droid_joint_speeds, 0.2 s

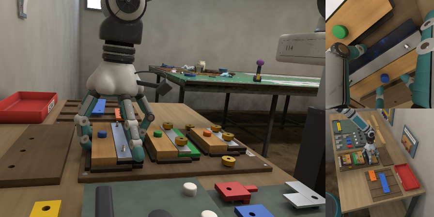R joints -8 52 90 -1 36 7, 652 81 21, 5 0 -100, 100 3 5, 92, tips 0 -54 147, 111 -36 131, 32 44 147, -32 44 147, -113 -36 129. Torso joints 782. Base. Camera 672 543 195, -24 -94 -23, -97 23 8

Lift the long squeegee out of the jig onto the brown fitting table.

[0.00, 0.00, 0.00, 0.00, 0.00, 0.00, 0.51, 0.000, 0.024, -0.006, -0.016, 0.004, 0.014, -0.012, -0.014, -0.004, 0.008, -0.014, -0.004, 0.017, 0.002, 0.017, 0.000, 0.000, 0.000, 0.00]
